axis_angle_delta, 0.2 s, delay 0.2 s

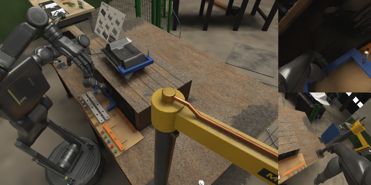R 431 71 639, 0 0 -100, 100 0 0, 96, tips 15 -12 123, 21 106 124, 4 106 125, -13 107 122, -28 104 102. L 264 421 39, 0 1 -100, -56 -83 0, 13, tips 15 -32 125, 24 -60 125, 7 -60 125, -10 -43 56, -22 -41 51. Base. Camera 885 -399 1090, -27 63 -73, 94 33 -5

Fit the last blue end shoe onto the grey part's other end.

right position: 0.0 0.0 0.0
left position: -0.1 -2.3 3.9; rotation: -0.14 -0.02 0.99 0.5; gripper: 0.1; thumb: 0.2 -2.2 -0.7; index: -0.2 0.9 -0.3; middle: -0.1 1.0 -0.5; ring: 0.0 -0.1 0.0; little: 0.0 0.0 0.0
base: 0.0 0.0 0.0
